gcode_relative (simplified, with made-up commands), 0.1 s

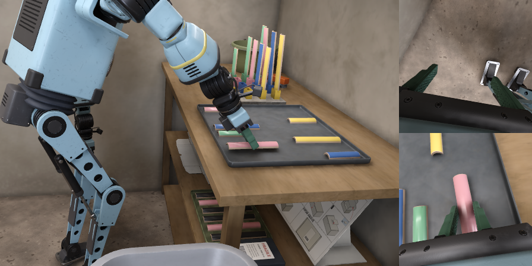R 263 -652 850, 51 -27 -82, -41 -91 4, 31. L 142 321 378, 1 0 -100, 1 -100 0, 110. Base. Camera -475 -1332 1287, 58 72 -39, 80 -60 7

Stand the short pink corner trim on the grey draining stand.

T1 G91 G1 X13.8 Y16.7 Z13.6 A-4.2 B2.5 C5.0 S0.7
